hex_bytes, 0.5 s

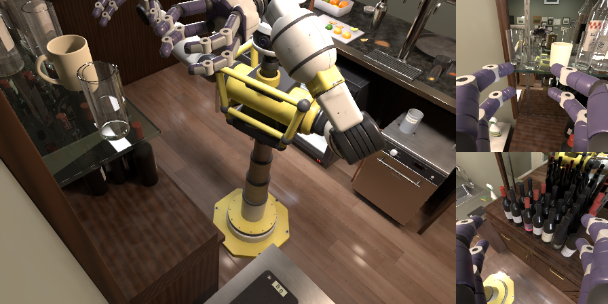R -375 624 1242, -17 50 -85, -98 2 21, 202, tips 29 -117 235, 29 116 235, -29 116 235, -29 -116 235. L -100 410 689, -68 10 -72, -73 0 69, 77, tips 29 51 234, 29 -51 235, -29 -51 234, -29 51 234. Camera 1059, 2 75 67, 100 -3 0

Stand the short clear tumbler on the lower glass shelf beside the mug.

done
